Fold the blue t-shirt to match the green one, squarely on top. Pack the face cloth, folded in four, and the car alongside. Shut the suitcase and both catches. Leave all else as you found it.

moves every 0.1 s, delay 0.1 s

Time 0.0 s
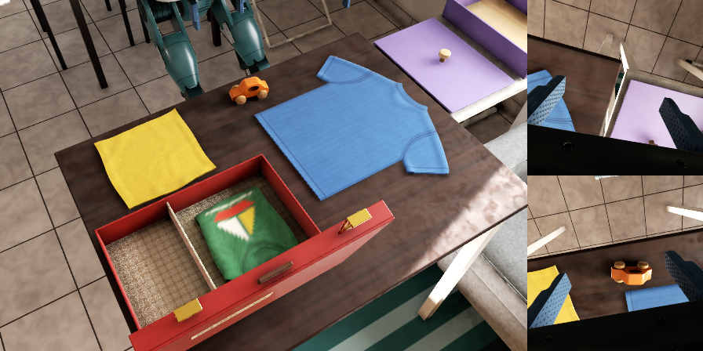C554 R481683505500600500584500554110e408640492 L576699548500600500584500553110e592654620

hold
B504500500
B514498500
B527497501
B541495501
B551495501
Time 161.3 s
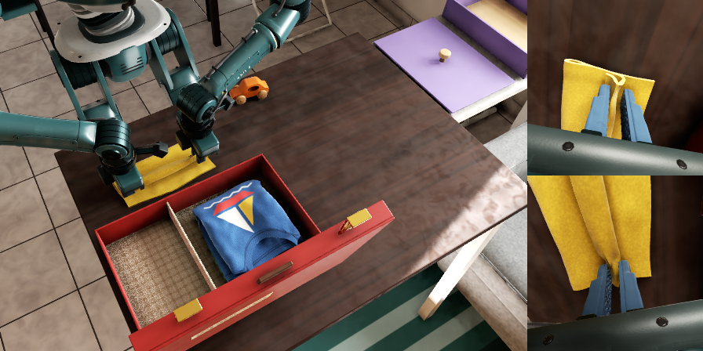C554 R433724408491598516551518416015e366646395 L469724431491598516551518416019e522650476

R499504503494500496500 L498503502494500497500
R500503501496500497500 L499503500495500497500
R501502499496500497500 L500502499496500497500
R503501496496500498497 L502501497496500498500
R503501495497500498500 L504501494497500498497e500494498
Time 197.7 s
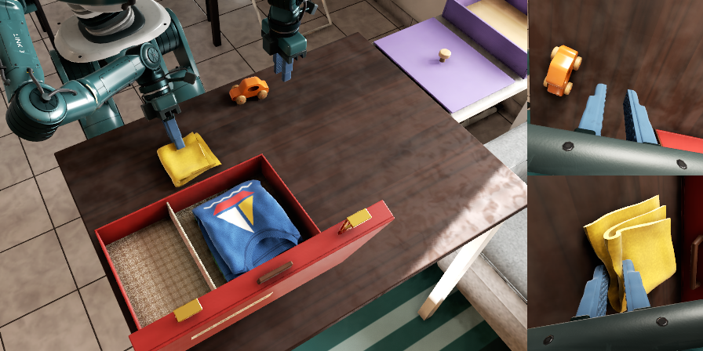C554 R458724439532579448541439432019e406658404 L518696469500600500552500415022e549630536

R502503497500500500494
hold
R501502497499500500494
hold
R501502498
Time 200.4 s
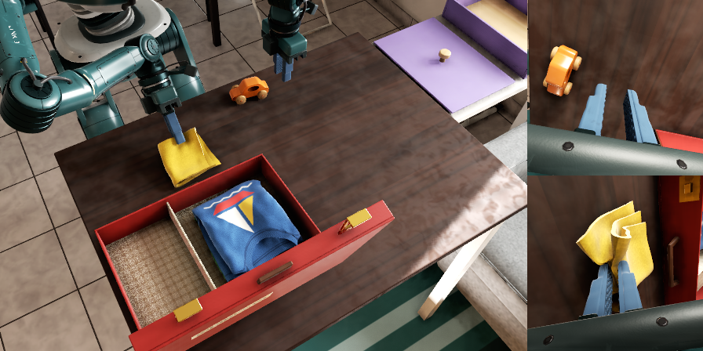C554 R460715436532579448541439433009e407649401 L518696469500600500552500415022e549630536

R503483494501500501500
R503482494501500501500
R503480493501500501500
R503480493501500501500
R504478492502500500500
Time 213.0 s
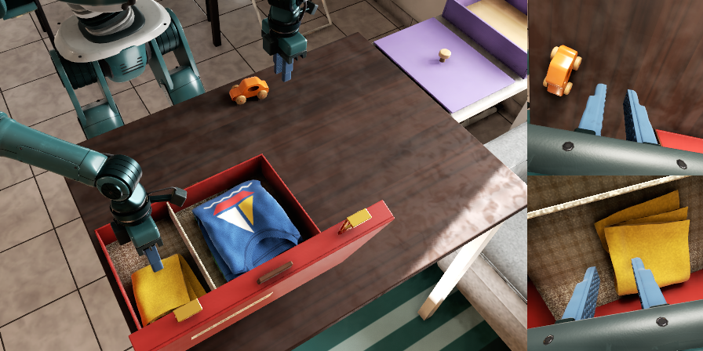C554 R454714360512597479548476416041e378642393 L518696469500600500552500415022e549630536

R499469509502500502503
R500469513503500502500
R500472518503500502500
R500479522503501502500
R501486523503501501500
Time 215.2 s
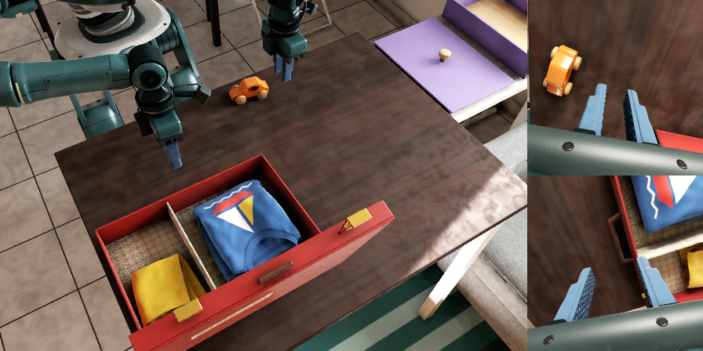C554 R462691409505600493543491410050e387630393 L518696469500600500552500415022e549629536

R509502552502503502504
R509503551502503501500
R509504549502503501500
R508506548502502501500e530503511
R507507545502502501500e530502513
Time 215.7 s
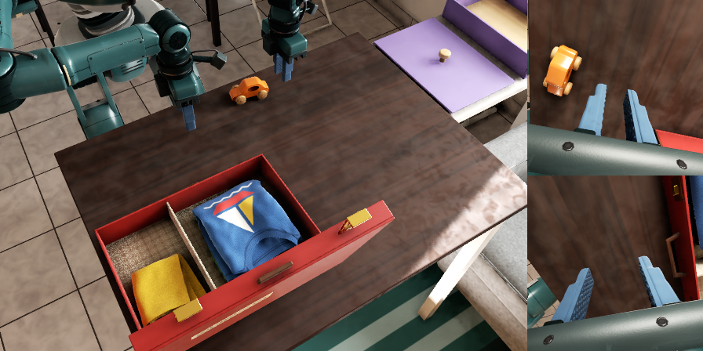C554 R467693435502600496538496407054e402632397 L518696469500600500552500415022e549629536

R506507541502502501500
R505507537502502500500
R505507533502502500503
R504507528
R502504517
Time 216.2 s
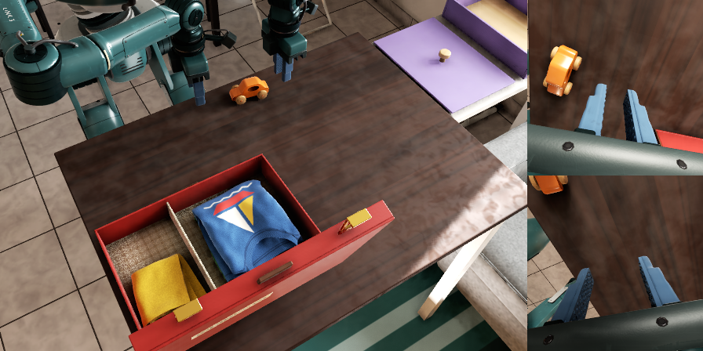C554 R470696457501600499534499406054e416634404 L518696469500600500552500415022e549630536

hold
R500500500
hold
hold
hold
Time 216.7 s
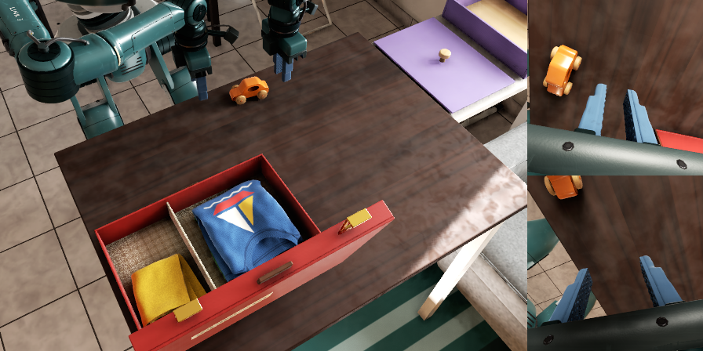C554 R471698461501600500534500406057e419635406 L518696469500600500552500415022e549630536

B500502500
B500507500
B501514500
B501521500
B502526500
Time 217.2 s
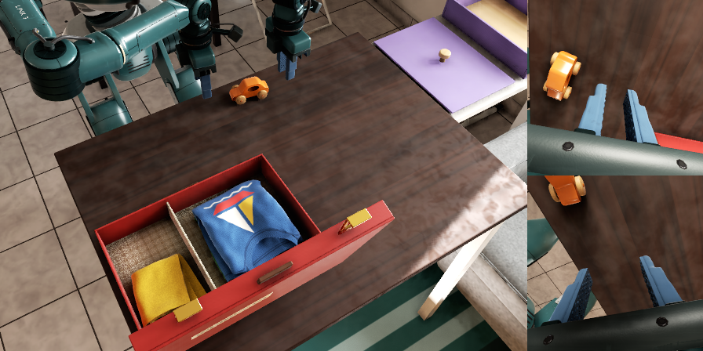C554 R474698463501600500534500406057e421635407 L521696471500600500552500415022e552630537

B502531500
B502534500
B501535500
B502534500
B502531500
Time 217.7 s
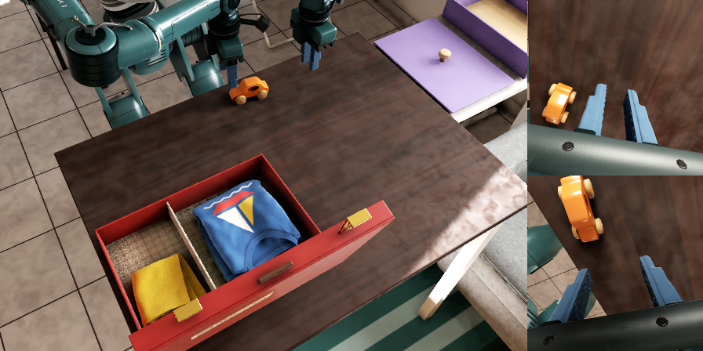C554 R489698471501600500534500406057e435635415 L536696479500600500552500415022e566630545

B502527500
B501521500
B500515500
B500508500
hold
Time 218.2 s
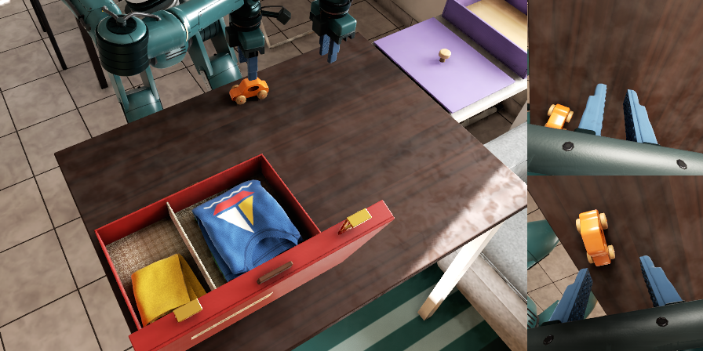C554 R499698477500600500534500406057e447635422 L546696485500600500552500415022e577630552

hold
hold
hold
R500501501
R500504504
R499507508
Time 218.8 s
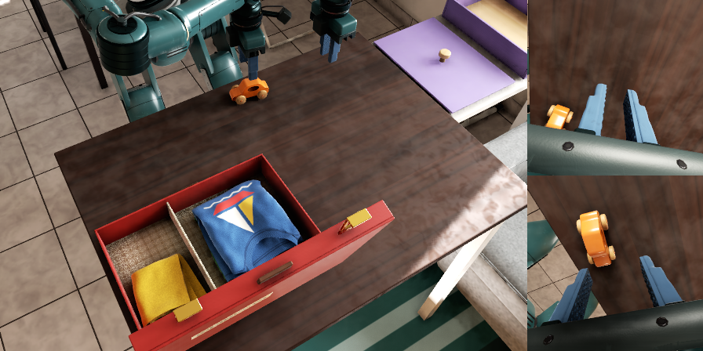C554 R499698477501600500534500406057e447635422 L546696485500600500552500415022e578630552

R499511511
R499513512500500500497
R499515512
R499517510
R499519508
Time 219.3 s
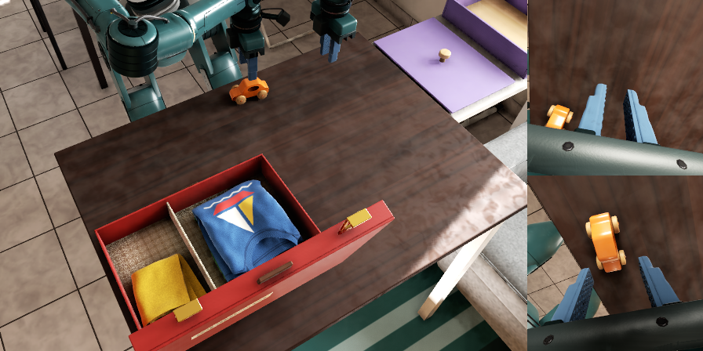C554 R499703482500600500534500406054e451639425 L546696485500600500552500415022e578630552

R500519505
R500519503
R501519502
R500519502
R500518501
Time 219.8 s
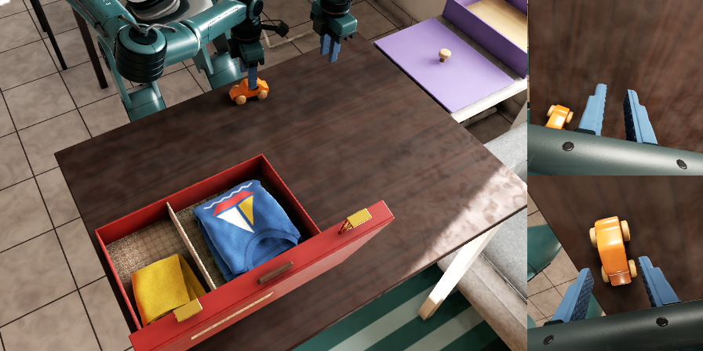C554 R499713485500600500534500406054e452644427 L546696485500600500552500415022e578630552

R500516500
R500513500
R500507500
hold
R500500500
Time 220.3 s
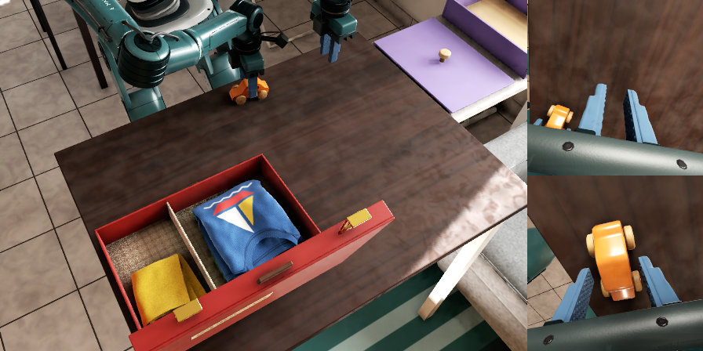C554 R499721485500600500534500406054e452648428 L546696485500600500552500415022e578630552

hold
R500500500500500500494
hold
R500500500500500500494
R500500500500500500494
hold
R500500500500500500494
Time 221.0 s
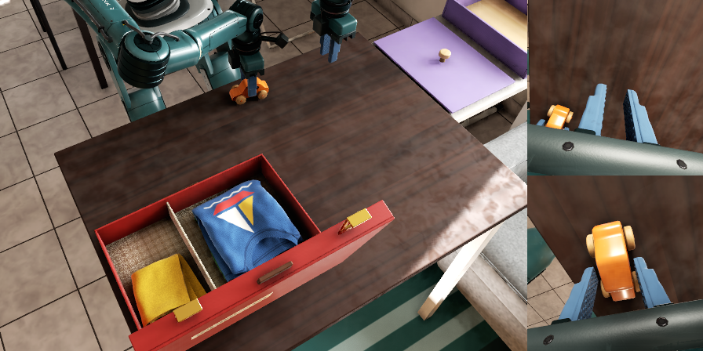C554 R499721485501600500534500406042e452649428 L546696485500600500552500415022e578630552

hold
R500500500500500500494
hold
R500500500500500500494
hold
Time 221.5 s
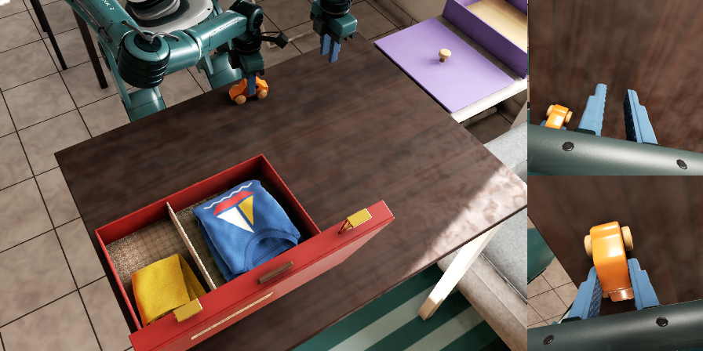C554 R499721485501600500534500406030e452649428 L546696485500600500552500415022e578630552

R500500500500500500494
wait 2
R500491499
R499481498
R498476496
R497477494
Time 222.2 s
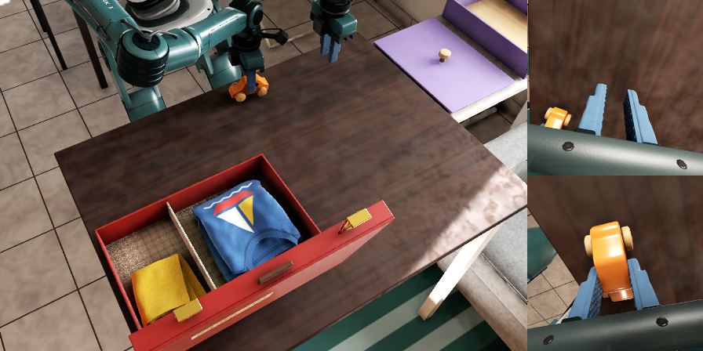C554 R499717485501600500534500406030e452647427 L546696485500600500552500415022e578630552

R497479492
R495481490500499500500
R492483486
R490483482500499500500
R487484476500499500500
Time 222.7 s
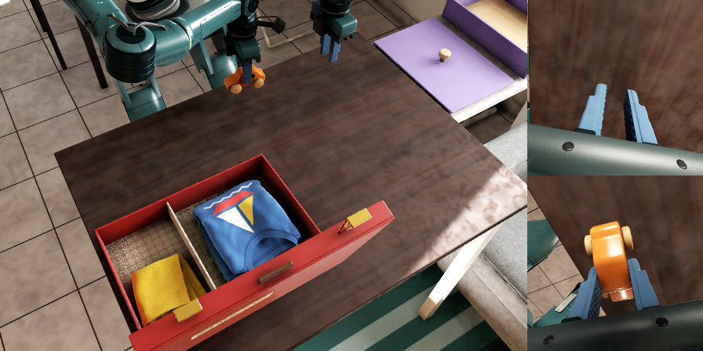C554 R496706480501600500535500406030e448640423 L546696485500600500552500415022e578630552

R484485471500498500500
R481486468500498501500
R480487465
R480489464500499501500
R481492463500498500500
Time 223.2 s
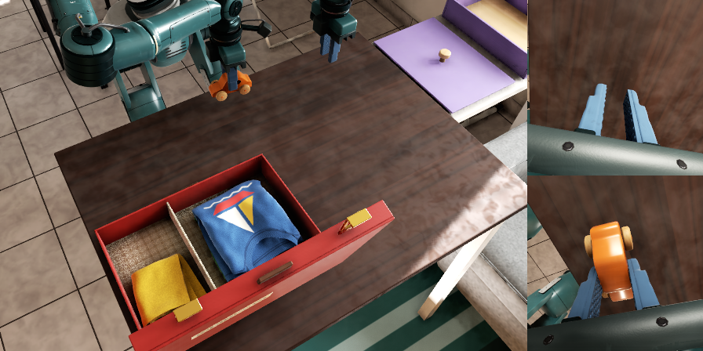C554 R487699465501600500537500407030e432634414 L546696485500600500552500415022e578630552

R481494463
R482496464500498500500
R482497464
R483498462
R483498461499499501500
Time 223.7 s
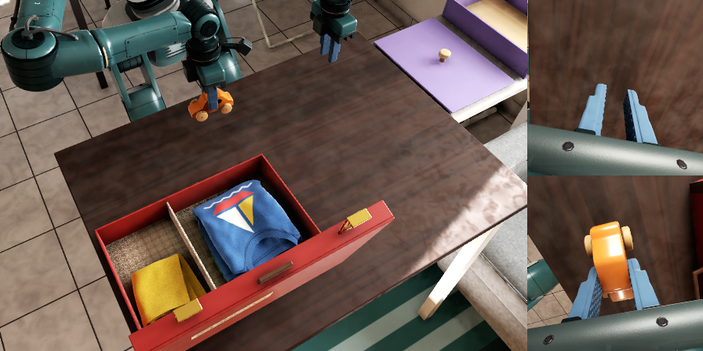C554 R477696446501600500540500408030e411632409 L546696485500600500552500415022e578630552

R483498461500498501500
R483498460500498500500e470494502
R483498460500498500500
R483498460
R483498460500499500500
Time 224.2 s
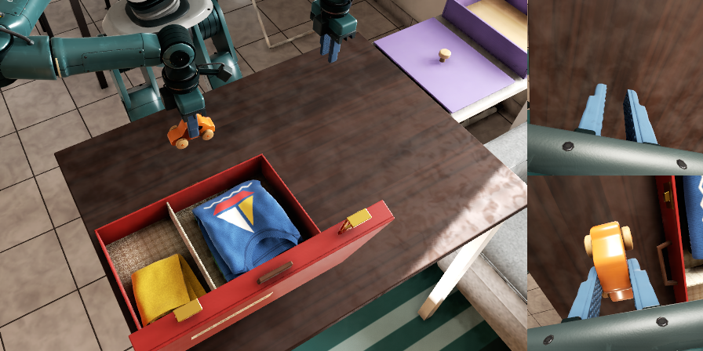C554 R468695425501600500543500410030e395630409 L546696485500600500552500415022e578630552

R484499460500498500500
R485499461
R486499463499499500500
R486499463499499500500
R486500464499498500500
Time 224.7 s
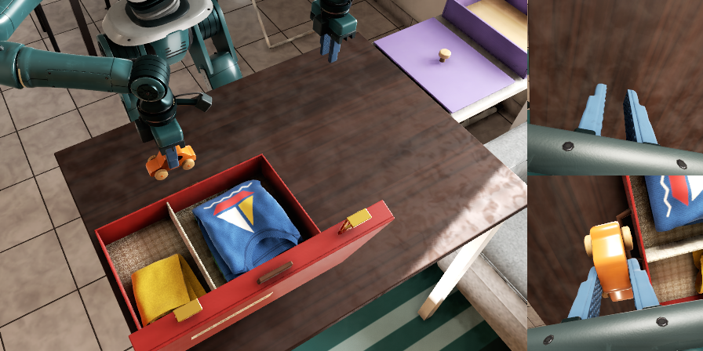C554 R460694404501600500545500411030e385630411 L546696485500600500552500415022e578630552

R486501465
R487503465500498500500
R487506464
R487510466500498500500
R489513470
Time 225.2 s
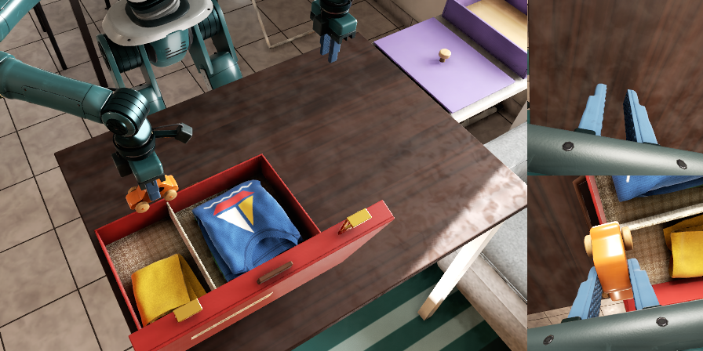C554 R453695385501600500548500412030e382631412 L546696485500600500552500415022e578630552

R492514477499499501500
R495515484499499500500
R497518491e504504499
R499520495500499500500
R500522498
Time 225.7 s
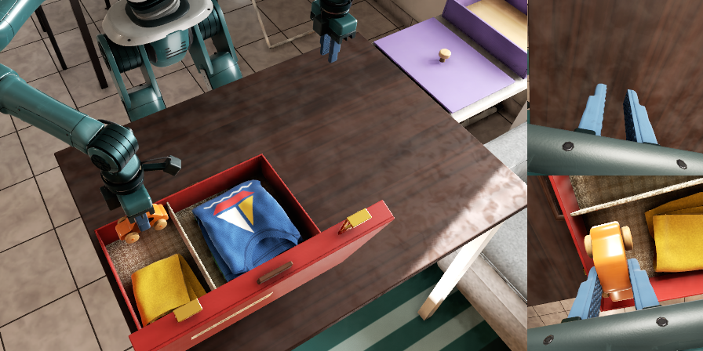C554 R449703374501600500550499413030e384634411 L546696485500600500552500415022e578629552

R499522499
R499514499
hold
hold
hold
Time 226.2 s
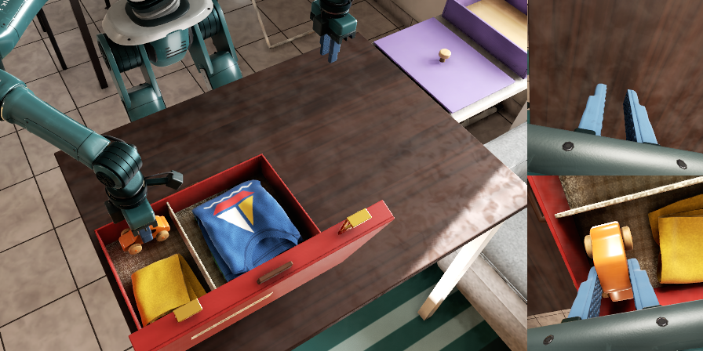C554 R449711374501600500550500414030e385637411 L546696485500600500552500415022e578629552

R501502500
R500505500
R500507501
R500508501
R500509500
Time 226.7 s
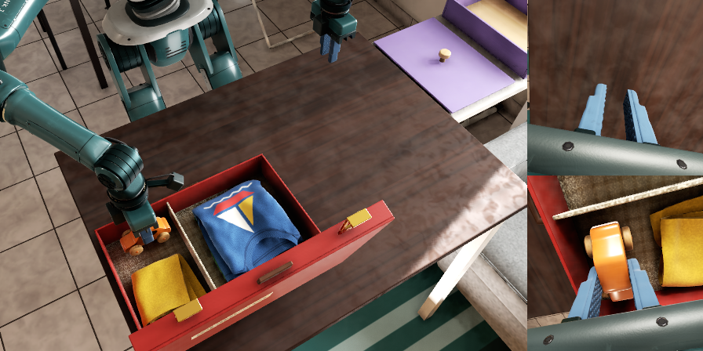C554 R449714374501600500550500414030e386638411 L546696485500600500552500415022e578629552

R499509500
R499509500
R500509500
R500508500
R500506500
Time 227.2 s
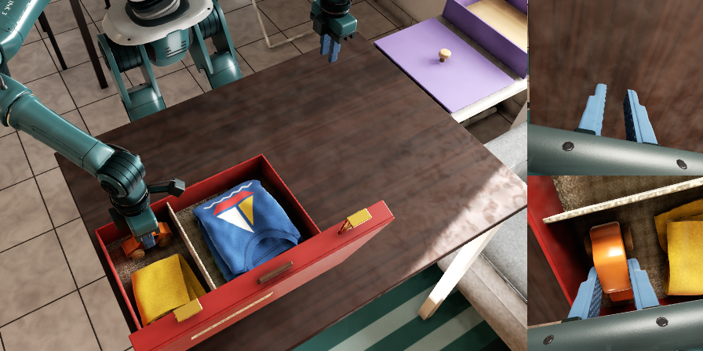C554 R449718374501600500550500414030e387640411 L546696485500600500552500415022e578629552

R500503500
hold
hold
R500501500500500500510
R501500500500500500516
R501500499
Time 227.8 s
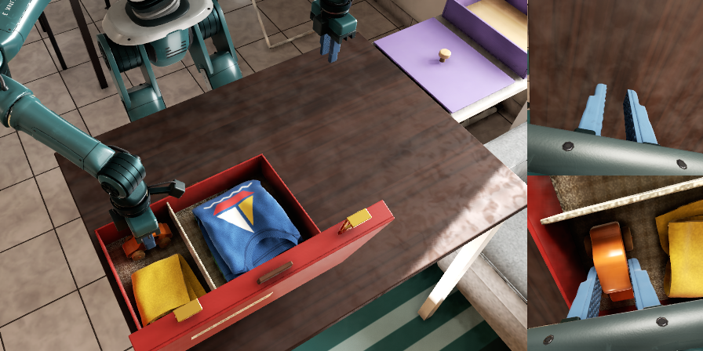C554 R449719374501600500550499414036e387640411 L546696485500600500552500415022e578629552

R501498499
R500495500
R500492500
R500490500
R500489500
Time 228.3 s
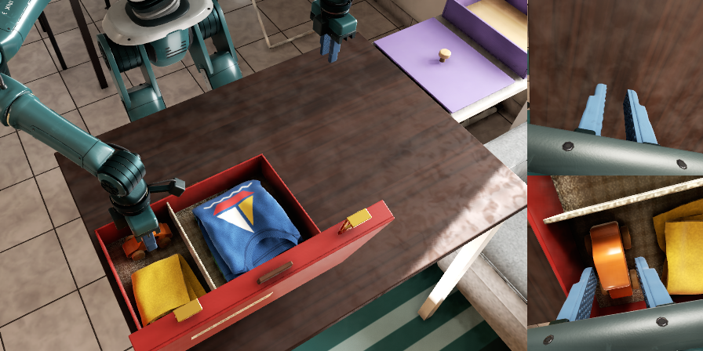C554 R449717374501600500550499414046e387640411 L546696485500600500552500415022e578629552

R500489500500501500503
R500488500
R500487500
R500486500
R501485500500502499500
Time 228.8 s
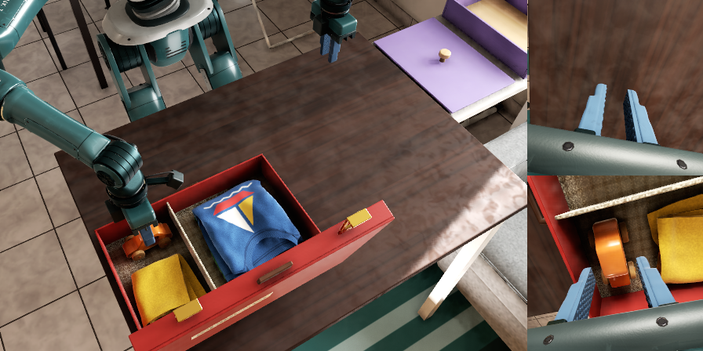C554 R449710374501600500549499413049e385637411 L546696485500600500552500415022e578629552

R501485500499504499500
R501490500499503499503
hold
hold
hold
hold
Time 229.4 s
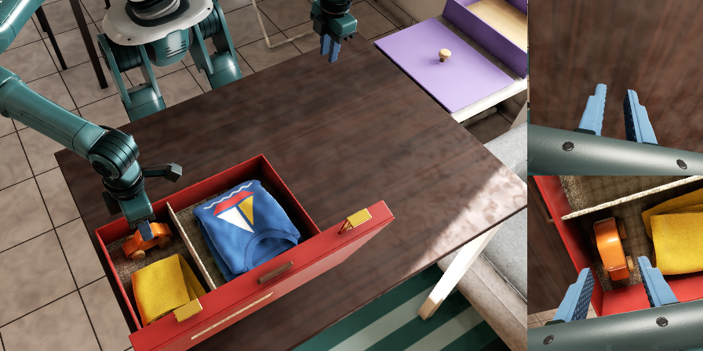C554 R449706374502600499546498411052e384635412 L546696485500600500552500415022e578629552

hold
R502493500498504499500
R503484499496508497503
R505479499496510496500
R505479499496511496500
R506478498496511496500e496490500
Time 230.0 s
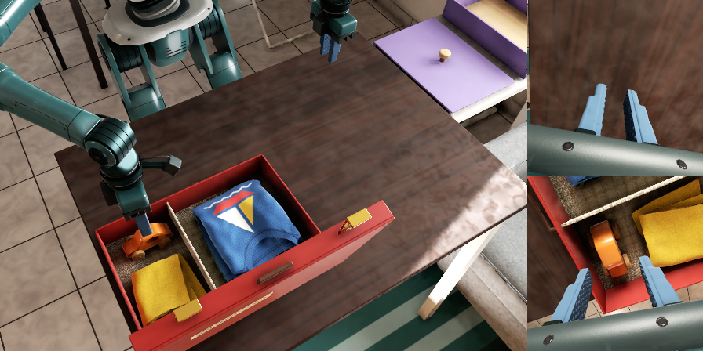C554 R451699374506600494536492407055e382633412 L546696485500600500552500415022e578629552

R507477498496511496504e497489501
R508477498495512495500
R509477497495512494500
R510476496495513492500
R511476496494513490504
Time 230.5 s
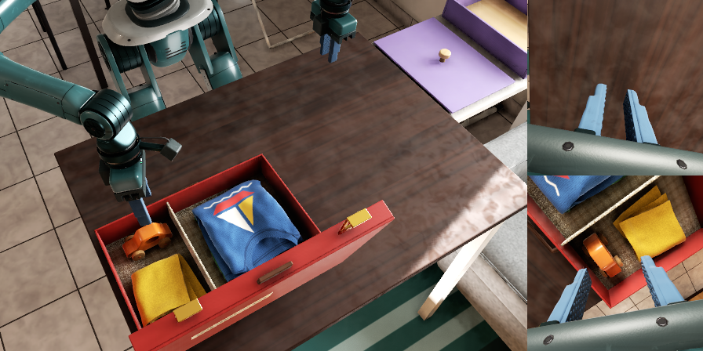C554 R455687372512598483514482403059e379629413 L546696485500600500552500415022e578630552

R512476495494514489500
R513476494494514489500
R515476493494514489500
R515476492494514489505
R516476492494514489500
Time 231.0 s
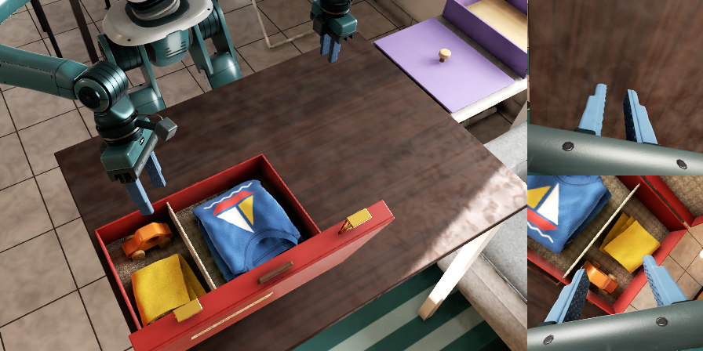C554 R461674369525591468484471406067e377626414 L546696485500600500552500415022e578630552

R516476491494514489500
R516477491494514489500
R516477490493513489504
R517477490494512487500e505493499
R517478490494510486500e504496499
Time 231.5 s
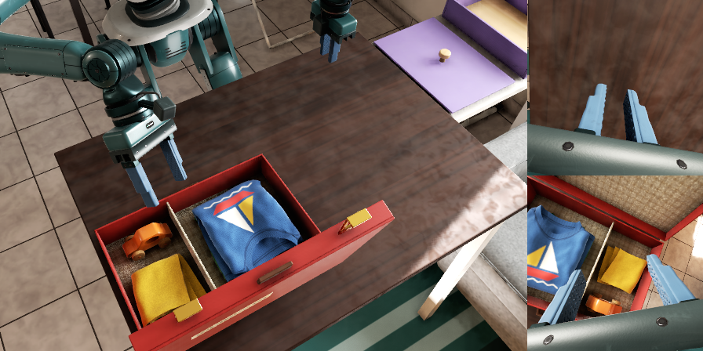C554 R470662364532581451456467417072e379625413 L546696485500600500552500415022e578630552

R518478489494509486500e504498499
R519479488494509486504
R519479487495509486500
R518480488495509486500
R518482488495509487500
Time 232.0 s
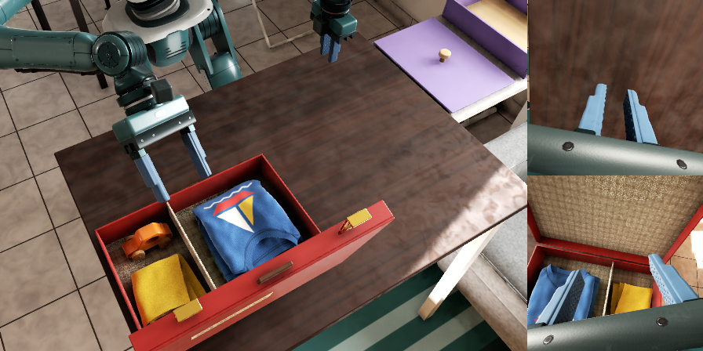C554 R479650358542566438435474429076e383623412 L546696485500600500552500415022e578630552

R518482487494509487504
R517485487495508487500
R515487487495507488500
R514489487495506489500
R514489488495504490500
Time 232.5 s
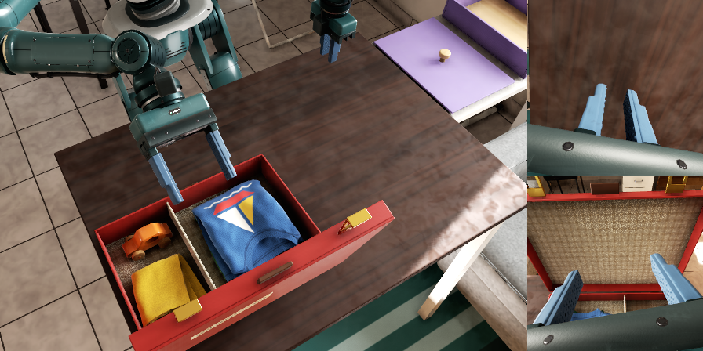C554 R488642351545550426420485442080e390625410 L546696485500600500552500415022e578630552

R514491488496503492500
R513492488496503492503
R513493489496502492500
R512494489496502493500
R511494489496502493500
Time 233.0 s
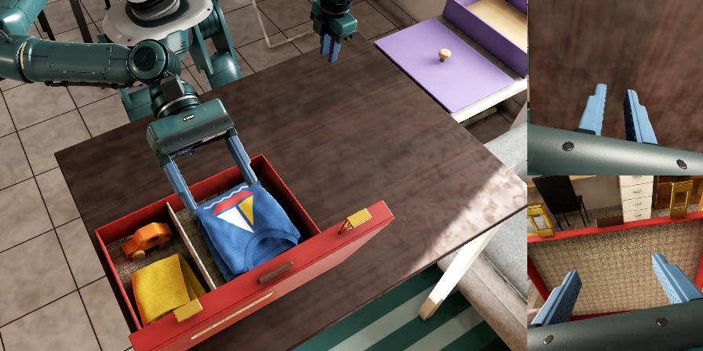C554 R495638345548537420416494447083e396627409 L546696485500600500552500415022e578630552

R510495490496502493500e510503499
R509496490497502494500e511503499
R508497491497502495500e508503500
R506499495498501497500
R502499499
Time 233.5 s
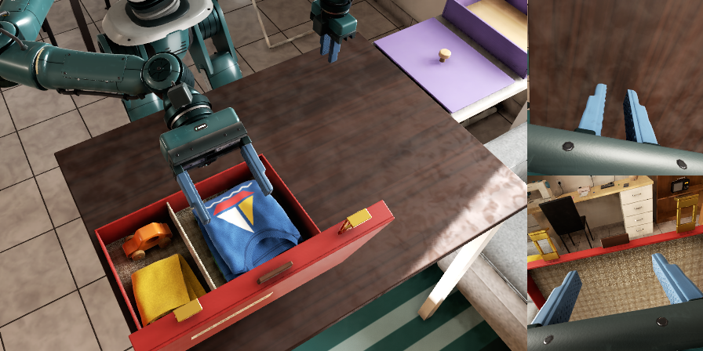C554 R500636340548528417413500450083e401629409 L546697485500600500552500415022e578629552

hold
hold
R502500496
R505500492500500499497
R507501489499500499500
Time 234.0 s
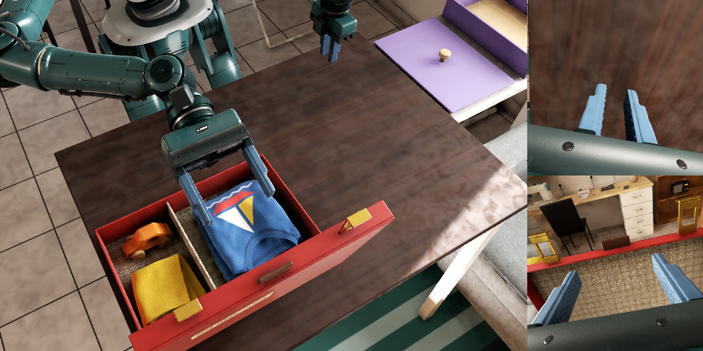C554 R501635339548527417413500450083e402629409 L546696485500600500552500415022e578630552

R507501489499500500497
R507502487499500500500
R508502486499500499500
R509503485499500499500
R510502485499500499496
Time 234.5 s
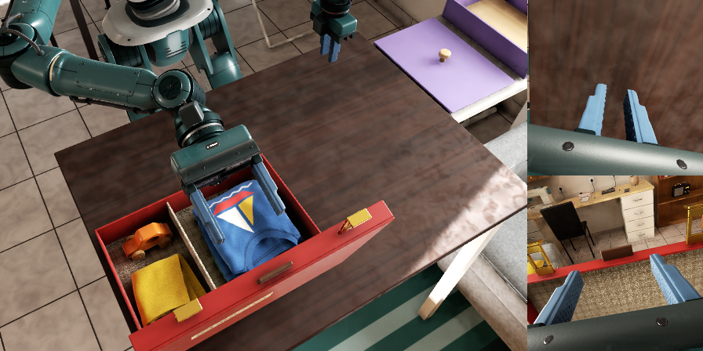C554 R505636332548525416413501450079e408630409 L546696485500600500552500415022e578630552

R509502485
R509503485499500500500
R509503486
R508504486
R507504487
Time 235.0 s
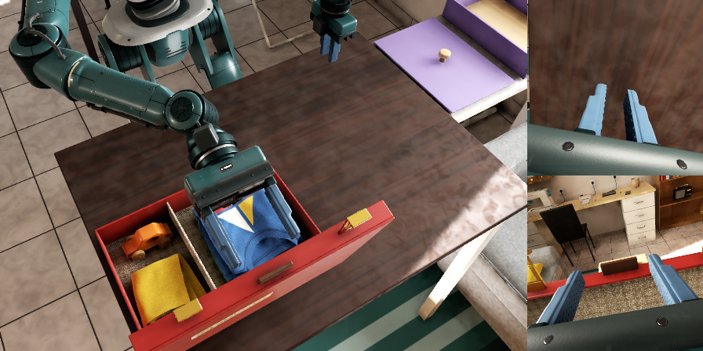C554 R510638324549524416413500450075e418631410 L546696485500600500552500415022e578630552

R507504488500500500497
R506504490
R505503492
R503502495
hold
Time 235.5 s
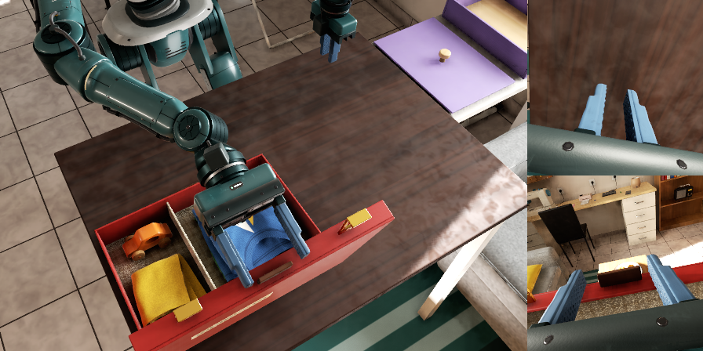C554 R513640319549524416413500450072e426631412 L546696485500600500552500415022e578630552

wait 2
R499501499500500500494
R499503498
R499504497500500500493
R500504498500500500493
R500502499500500500493
